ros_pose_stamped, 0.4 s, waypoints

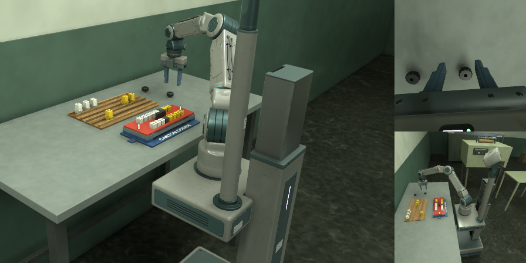R 551 -356 60, 1 0 -100, -97 -24 -1, 50. Base. Camera -621 1141 723, 51 -75 -43, -81 -59 7
pose: {position: {x: 0.5512, y: -0.3557, z: 0.0605}, orientation: {x: -0.786, y: 0.618, z: -0.002, w: 0.003}}
gripper: {position: 0.0505}
base: {forward: 0.0000, left: 0.0000, turn_left: 0.000}

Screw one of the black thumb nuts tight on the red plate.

pose: {position: {x: 0.5346, y: -0.3220, z: 0.0528}, orientation: {x: -0.786, y: 0.618, z: -0.002, w: 0.003}}
base: {forward: 0.0002, left: -0.0001, turn_left: 0.001}
